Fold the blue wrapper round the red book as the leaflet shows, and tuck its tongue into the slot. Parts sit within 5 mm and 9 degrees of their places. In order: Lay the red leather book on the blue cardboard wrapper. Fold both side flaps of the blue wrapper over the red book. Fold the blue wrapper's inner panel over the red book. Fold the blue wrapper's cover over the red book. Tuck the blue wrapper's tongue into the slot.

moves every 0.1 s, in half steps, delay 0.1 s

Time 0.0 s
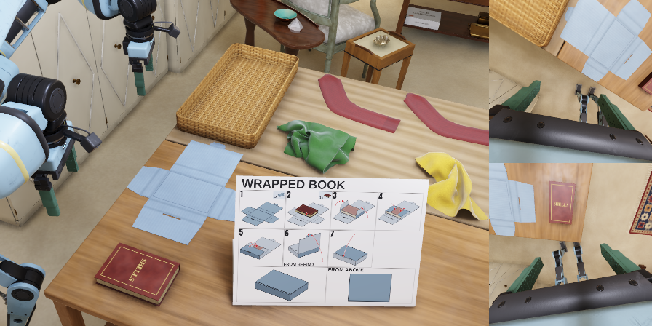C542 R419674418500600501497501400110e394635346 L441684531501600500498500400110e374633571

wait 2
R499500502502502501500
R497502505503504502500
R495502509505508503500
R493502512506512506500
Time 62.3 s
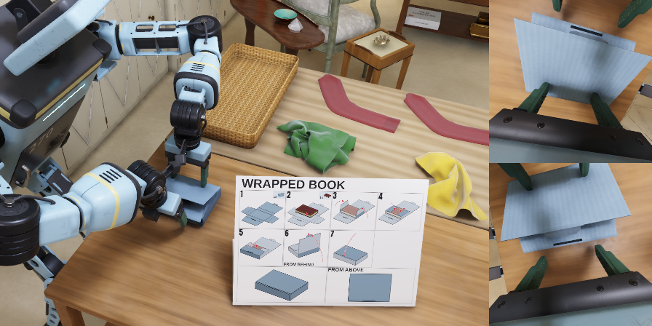C542 R460742461512594533594499467090e406666387 L471737491498600496406500534079e479669569

R506500517
R505500512
hold
hold
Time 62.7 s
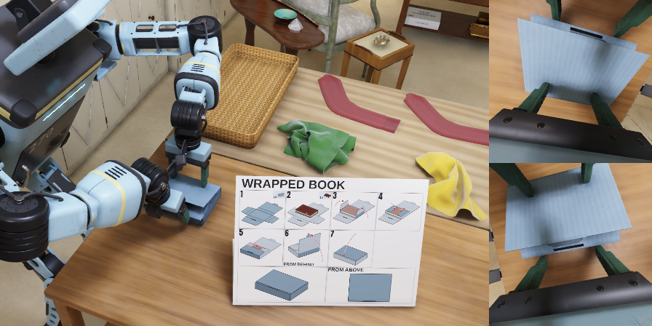C542 R461743464512594532594499467090e409667389 L472737491499600496406500534079e479670569

hold
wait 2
R501500505 L500504500
hold
R501500505 L500504500
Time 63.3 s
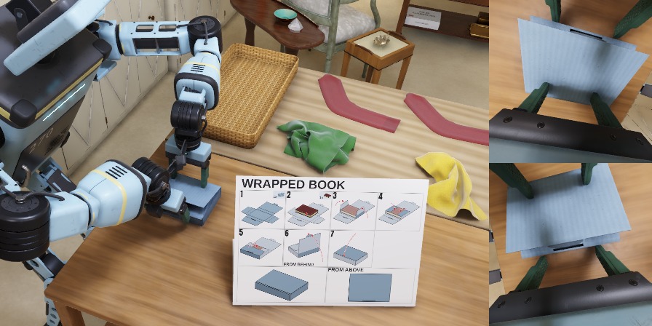C542 R461743465512594532594499466090e409667389 L472737491499600496406500534079e479670569

hold
hold
hold
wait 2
L502504501
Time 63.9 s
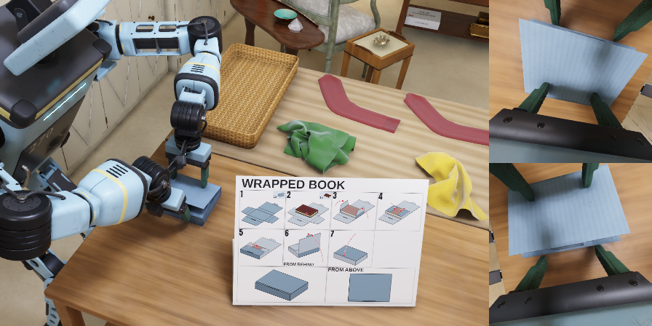C542 R461743465512594532594499466090e410667390 L472737491499600496406500534079e479670569

hold
hold
hold
hold
hold
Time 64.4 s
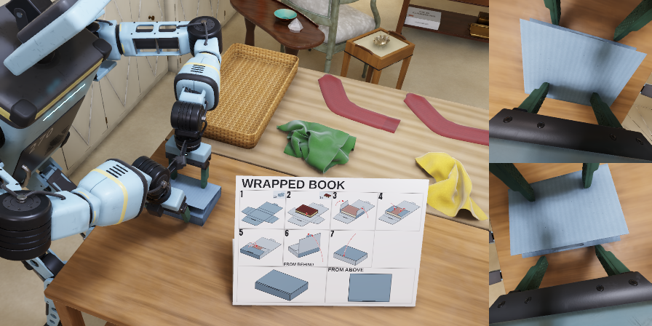C542 R461743465512594532594499467090e410667390 L472738491499600496406500534079e479670569

L501502503
hold
hold
hold
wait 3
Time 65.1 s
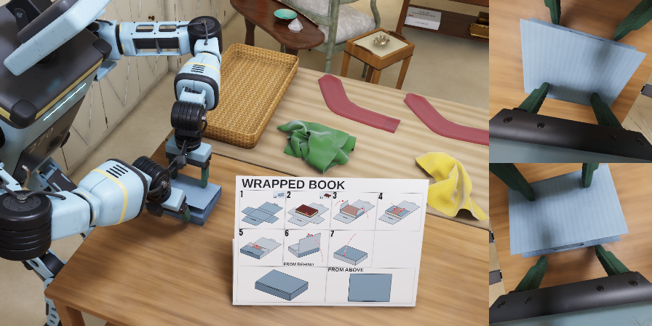C542 R461743465512594532594499467090e410667390 L472738492499600496406500534079e479670569

L502504501
L500506500
L500506500
L499506497
hold
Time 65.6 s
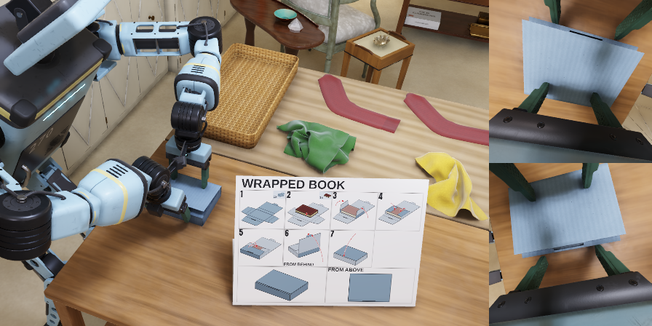C542 R461743465512594532594499467090e410667390 L472738492499600496406500534079e479670569

L499502497
hold
hold
hold
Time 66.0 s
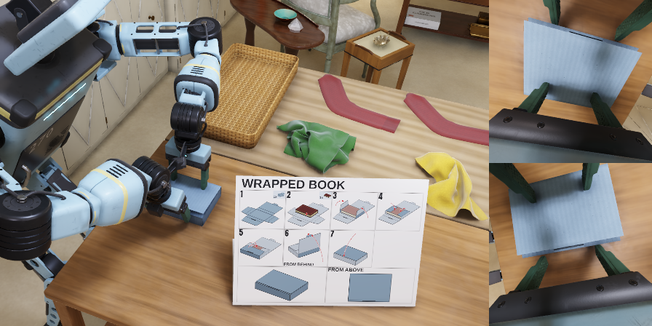C542 R461743465512594532594499467090e410667390 L472739491499600496406500534079e479671569

hold
hold
R502500501 L499504497
hold
L499506497
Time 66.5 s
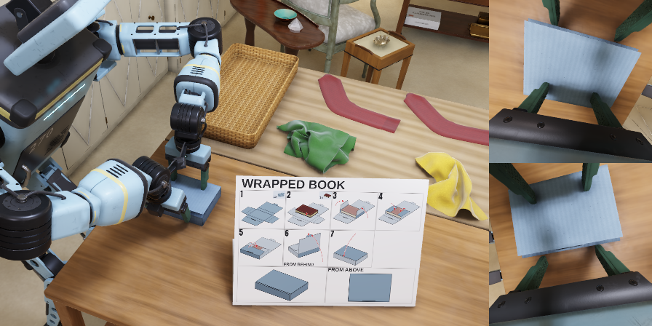C542 R461743465512594532594499467090e410667390 L471739491499600496406500534079e479671568

L500506500
L500506500
L500508500
hold
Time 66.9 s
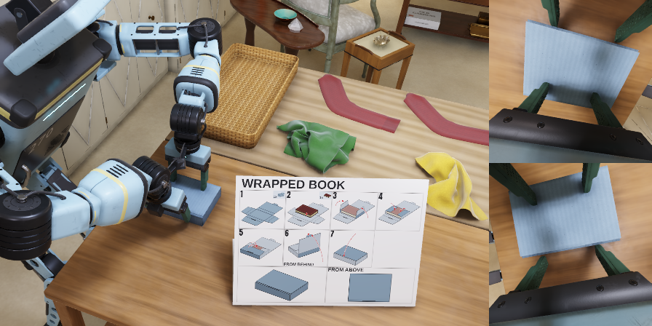C542 R461743466512594532594499467090e410667390 L471739491499600496406500534079e479671568

hold
R500500500 L500510500
R499500497
L500506500
L500498500
L500490500
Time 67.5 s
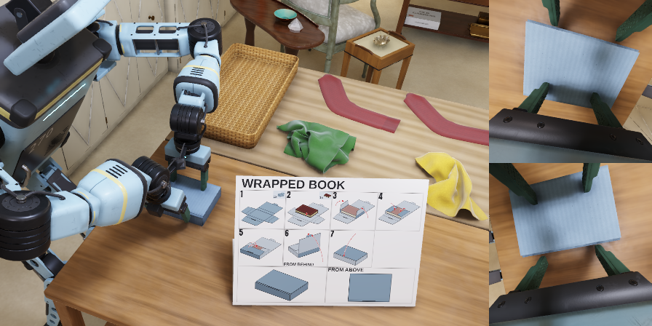C542 R461743465512594532594499467090e410667389 L471739491499600497406500534079e479671568

L502486501500500500500
L501490503
L500494500
hold
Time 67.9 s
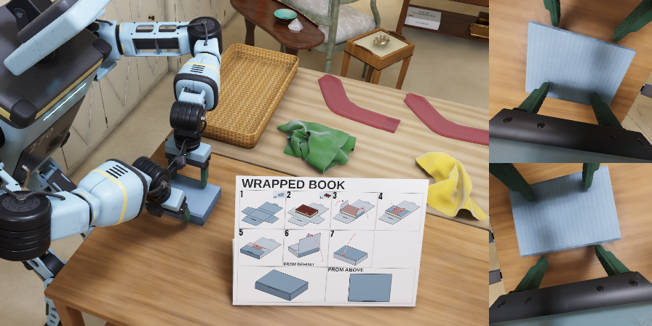C542 R461743465512594532594499467090e410667389 L471737491499600497406500534079e479670568

hold
hold
R492474482 L502470508e498478508
R485444466e467466474 L504440521e496462523
R474422464e458454473 L501428535e496462539
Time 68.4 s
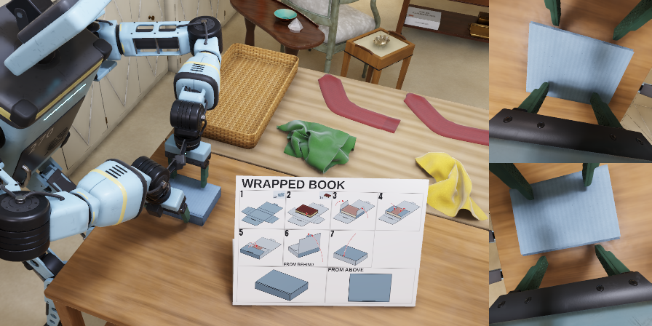C542 R461741464512594532594500467090e408666388 L472735492499600497406500534079e479668569

R467412469 L496432546
R466408471 L496434551
R468414472 L496440546
R479446481 L497464529
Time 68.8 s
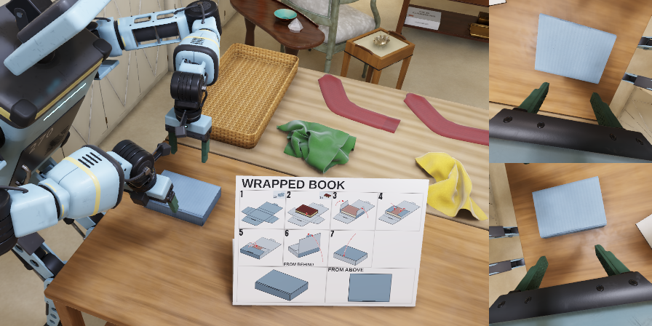C542 R454722457512594533594499467090e397657381 L472719501499600496406500534079e477661579

R492482493499500502500 L498488511
hold
hold
hold
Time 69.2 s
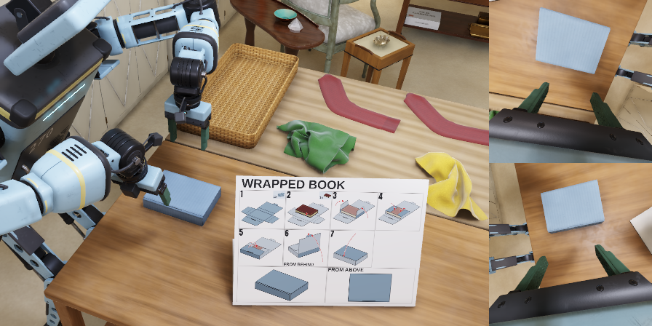C542 R451715454512594532594499467090e393654380 L471714504499600497406500534079e476659583

L500500500
hold
hold
hold
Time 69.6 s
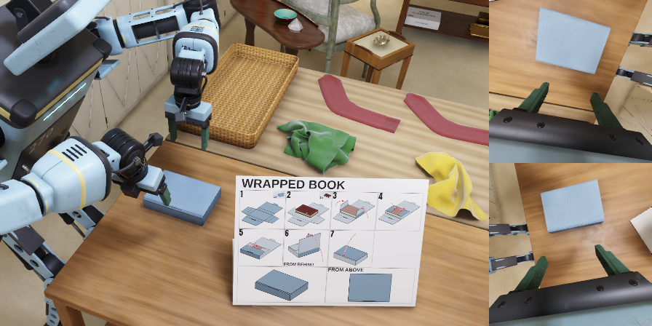C542 R451715454512594532594500467090e393655380 L471714504499600497406500534079e476659583

hold
hold
hold
hold
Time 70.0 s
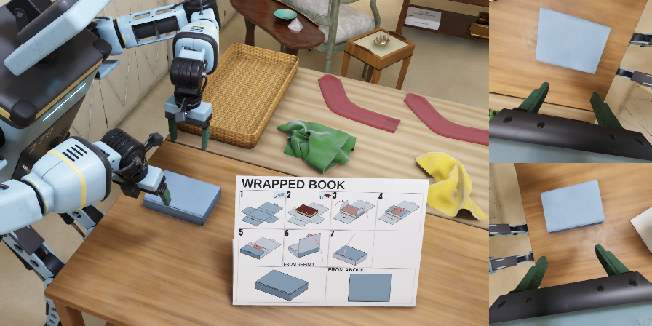C542 R451715454512594532594500467090e393655380 L471714504499600497406500534079e476659583

hold
hold
hold
hold
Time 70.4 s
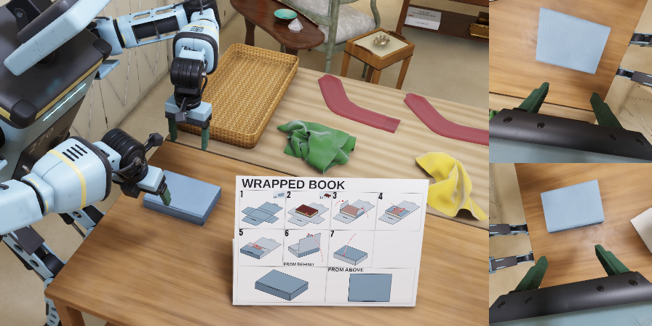C542 R451715454512594532594500467090e393655380 L471714504499600497406500534079e476659583

done
